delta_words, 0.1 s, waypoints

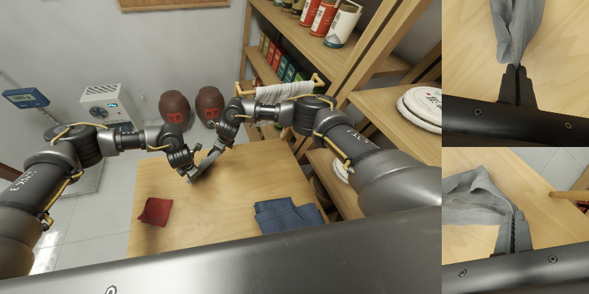R 2 649 468, -12 95 29, 49 -19 85, 2. L -130 674 339, 5 98 20, 68 11 -72, 3. Base. Head -9 54. Camera 1623, 0 81 58, 100 0 0

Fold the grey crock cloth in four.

R left 10 up 30 cw 6 tipleft 3 open 1 L left 20 up 20 away 10 tipaway 2 cw 7 tipleft 1 open 1 B500500500 E499500
